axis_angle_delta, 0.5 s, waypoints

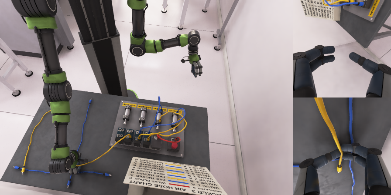R 567 -377 13, 18 -8 -98, 89 -41 20, 0, tips 0 -11 130, 12 6 131, -12 7 131. L 384 479 245, 87 -17 -47, -44 21 -88, 31, tips 0 24 129, 12 -24 130, -12 -24 130. Base. Camera 849 -86 1073, -46 22 -86, 39 92 2

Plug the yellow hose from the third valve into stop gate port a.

right position: -5.8 0.6 0.2; rotation: 0.38 0.72 -0.59 8.8; gripper: 0.0; thumb: 0.0 1.0 -0.6; index: 0.0 -0.7 -0.4; middle: 0.0 -0.6 -0.3
left position: -0.1 0.0 0.0; gripper: 3.1; thumb: 0.0 0.0 0.0; index: 0.0 0.0 0.0; middle: 0.0 0.0 0.0
base: 0.0 0.0 0.0
